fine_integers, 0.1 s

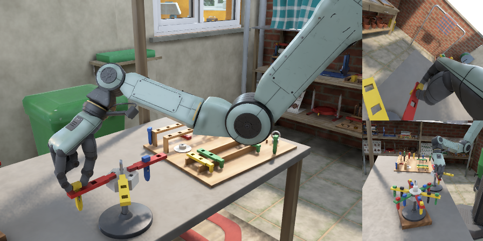R 398 540 177, -1 5 -100, -30 95 5, 7, tips 20 39 148, 21 78 150, 8 54 76, -14 52 68. Base. Camera -337 587 582, 86 -38 -34, -41 -91 -2
39816,53955,17699,-4838,31009,809,734,2043,3923,14809,2095,7764,14988,844,5370,7615,-1376,5156,6760,0,0,0

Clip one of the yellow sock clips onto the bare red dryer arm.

39836,53947,17636,-4837,31005,810,842,2043,3723,14809,2095,7764,14888,843,5373,7608,-1372,5076,6811,-14,0,0
